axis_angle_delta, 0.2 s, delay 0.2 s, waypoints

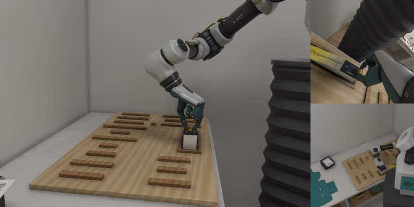R 216 -342 95, -1 1 -100, -61 79 2, 6, tips 15 32 124, 16 61 125, 6 45 63, -10 43 56, -22 42 51. Base. Camera 907 210 341, -68 -71 -20, -72 69 2

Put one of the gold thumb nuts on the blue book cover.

position: 0.0 0.0 -0.2; gripper: 0.0; thumb: 0.1 1.6 -0.5; index: 0.3 -1.6 -0.6; middle: 0.0 0.0 0.0; ring: 0.0 0.0 0.0; little: 0.1 -0.1 0.1
base: -0.1 0.0 0.0
